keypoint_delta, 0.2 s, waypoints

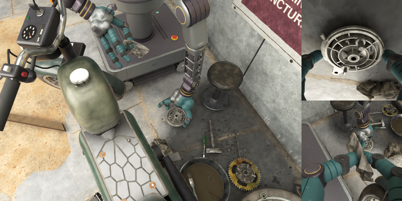R -124 791 818, 73 67 -12, -17 0 -99, 0, tips 0 3 221, 37 149 218, 0 29 231, -37 149 218. L 138 1309 641, -19 97 -18, 65 -1 -76, 142, tips 0 88 232, 37 -131 229, 0 -82 234, -37 -131 229. Camera 1347, -2 86 50, 100 3 0

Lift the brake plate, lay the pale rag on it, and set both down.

R500500500t500507496i500499500m500487496r500500500 L499471500486501512510499492t500478500i500507503m500538498r500507503
